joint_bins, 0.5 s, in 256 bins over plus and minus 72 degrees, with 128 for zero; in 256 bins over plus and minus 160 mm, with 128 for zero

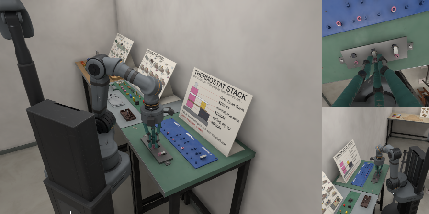R joints -40 117 -1 116 -21 76 84, 241 -149 37, 1 0 -100, -5 -100 0, 19. Torso joints 585. Base. Camera -506 -617 713, 76 43 -48, 49 -87 -1

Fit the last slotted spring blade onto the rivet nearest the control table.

125 123 120 129 125 136 137 38 128 128 128 128
